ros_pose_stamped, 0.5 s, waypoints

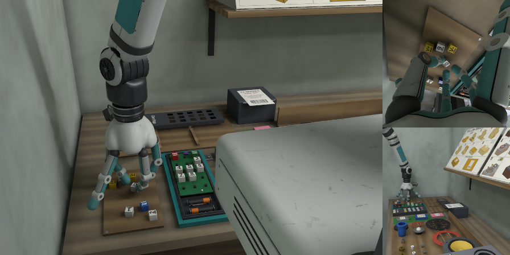R 481 282 853, -1 0 -100, -53 -85 0, 23, tips 0 -19 146, 113 -37 129, 11 16 147, -12 16 147, -108 -35 133. Base. Camera -133 320 1289, 86 -23 -46, -25 -97 0
pose: {position: {x: 0.4811, y: 0.2816, z: 0.8528}, orientation: {x: 0.962, y: -0.274, z: -0.003, w: 0.001}}
gripper: {position: 0.0227}
thumb: {thumb_x: 0.0000, thumb_y: -0.0191, thumb_z: 0.1464}
index: {index_x: 0.1130, index_y: -0.0368, index_z: 0.1290}
middle: {middle_x: 0.0113, middle_y: 0.0157, middle_z: 0.1467}
ring: {ring_x: -0.0116, ring_y: 0.0159, ring_z: 0.1466}
little: {little_x: -0.1082, little_y: -0.0348, little_z: 0.1335}
base: {forward: 0.0000, left: 0.0000, turn_left: 0.000}

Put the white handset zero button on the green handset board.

pose: {position: {x: 0.4811, y: 0.2810, z: 0.8430}, orientation: {x: 0.962, y: -0.274, z: -0.002, w: 0.000}}
gripper: {position: 0.0208}
thumb: {thumb_x: 0.0000, thumb_y: -0.0181, thumb_z: 0.1464}
index: {index_x: 0.1135, index_y: -0.0370, index_z: 0.1285}
middle: {middle_x: 0.0103, middle_y: 0.0137, middle_z: 0.1467}
ring: {ring_x: -0.0113, ring_y: 0.0155, ring_z: 0.1466}
little: {little_x: -0.1123, little_y: -0.0361, little_z: 0.1294}
base: {forward: 0.0000, left: -0.0001, turn_left: 0.000}
